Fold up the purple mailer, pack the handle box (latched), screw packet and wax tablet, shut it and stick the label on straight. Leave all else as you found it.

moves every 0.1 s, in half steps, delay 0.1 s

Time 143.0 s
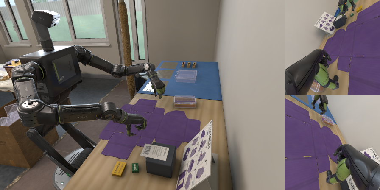C527 R487642428517599501583485554033t515514614i515580615m506543574r490540565l478539559e387585399 L518643516513598488468515594034t516487611i516421610m506456574r490460566l479461560e443612582

R509556489498480495500t500499495i500501495m500500501l500500501 L505554485498520495500t500496500i500503499m500500499
R502544496498484495500t500501497i500499499 L500542496500516496500t501491499i501508498m500500497r500500497l500500498
R498530499497488497500t500501500i501497499r500500499 L497530501499512497500t500497499i500503500m500500499r499500500l501500500
R497516501t500507499i501491498m500500497r500500498l500500498 L497516503t501494498i501505499m500500498r500500498l500500498
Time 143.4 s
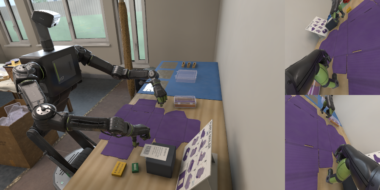C527 R491655425520598503573483567029t516516607i516577608m506543574r490540566l479539560e392595407 L520655512515598486484517597026t516481608i517426607m506456573r490460566l479461559e444611574

R497506501t500503499i500497499m500500499r500500499l501500500 Lt500503499i499496501m500500502r500500502l500500501
Rt500500499i499502501m500500501r500500501 L497498501r500500501l500500501
Rm500500502
hold
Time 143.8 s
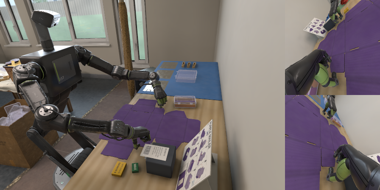C527 R491657425520598503571483569023t516520606i517573607m506543573r490540565l479539559e393597408 L520657512515598485487517598024t516480606i516426607m506456574r490460566l478461559e444611573

R497496501
hold
L497494501
hold
L497496503
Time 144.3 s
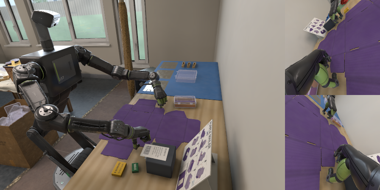C527 R490657425520598503571483569026t516518606i516576608m506543574r490540566l479539560e393597408 L520657512515598485487517598026t516481606i516424607m506456574r490460566l479461560e444611573

hold
hold
R499512502 L496516505
R498526504 L492530507
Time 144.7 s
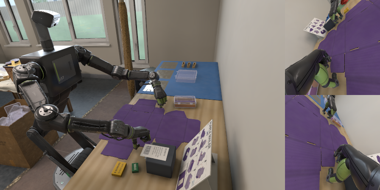C527 R491658425520598503571483569026t516518606i516576608m506543574r490540566l479539560e393597408 L520657512515598485487517598026t516481606i516424607m506456574r490460566l479461560e444611573

R499520511 L493522501
R500504513 L495506491
R501498516t501500500e508496506 L493502486
R502498514e508494506 L491502485
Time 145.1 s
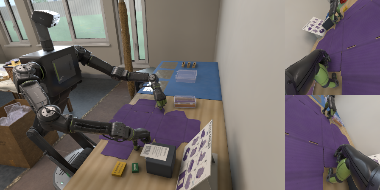C527 R491661427520598503571484569026t516518606i516576608m506543574r490540566l479539560e394599410 L519661512515598485487517598026t516481606i516424607m506456574r490460566l479461560e443613572

Lt501501501
L494502493500502500500
R501500507 Lt502499500
Rt502501500
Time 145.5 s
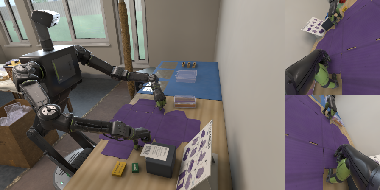C527 R491661428520598502571484569027t515517607i516576608m506543574r490540566l479539560e394598410 L519661511515598485487517598028t515483607i516424607m506456574r490460566l479461560e444612571

Lt503499500
R499498506t502502500 L495500496t503498500
R498490508 L494492493
R500480509501498498500 L494480493500498500500
R501470512 L493470490
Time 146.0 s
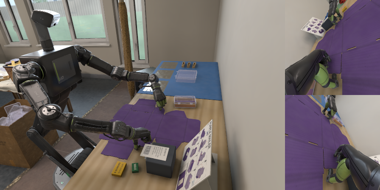C527 R491661428520598502571484569027t516517607i516576608m506543574r490540566l479539560e394597410 L519661511515598486487516598028t516483607i516424607m506456574r490460566l479461560e444612572

R501464516t502503499 L492464488
R502460521t502504498 L490462482t503496498
R504460524t503504498 L490460478
R507462532 L487460470
